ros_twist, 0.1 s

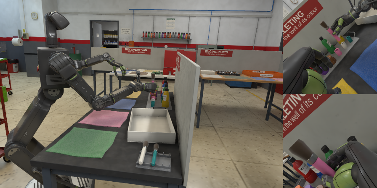R 722 -113 161, 62 74 -25, 78 -62 7, 16, tips 15 31 124, 21 62 125, 4 63 125, -13 62 121, -28 60 109. L 568 195 203, 17 -26 -95, -51 80 -31, 48, tips 15 -15 125, 21 -79 125, 4 -78 125, -12 -79 121, -28 -81 109. Base. Camera -72 -1372 481, 47 85 -25, 88 -47 4

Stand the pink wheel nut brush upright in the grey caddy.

right_twist: {linear: {x: 0.084, y: 0.082, z: -0.016}, angular: {x: 0.27, y: -0.03, z: -0.14}}
right_gripper: {position: 0.001}
right_thumb: {thumb_x: 0.000, thumb_y: 0.000, thumb_z: 0.000}
right_index: {index_x: 0.000, index_y: 0.000, index_z: 0.000}
right_middle: {middle_x: 0.000, middle_y: 0.000, middle_z: 0.000}
right_ring: {ring_x: 0.000, ring_y: 0.000, ring_z: 0.000}
right_little: {little_x: 0.000, little_y: 0.000, little_z: 0.000}
left_twist: {linear: {x: 0.000, y: 0.000, z: 0.000}, angular: {x: 0.00, y: 0.00, z: 0.00}}
left_gripper: {position: 0.048}
left_thumb: {thumb_x: 0.000, thumb_y: 0.000, thumb_z: 0.000}
left_index: {index_x: 0.000, index_y: 0.000, index_z: 0.000}
left_middle: {middle_x: 0.000, middle_y: 0.000, middle_z: 0.000}
left_ring: {ring_x: 0.000, ring_y: 0.000, ring_z: 0.000}
left_little: {little_x: 0.000, little_y: 0.000, little_z: 0.000}
cmd_vel: {linear: {x: 0.000, y: 0.000}, angular: {z: 0.00}}
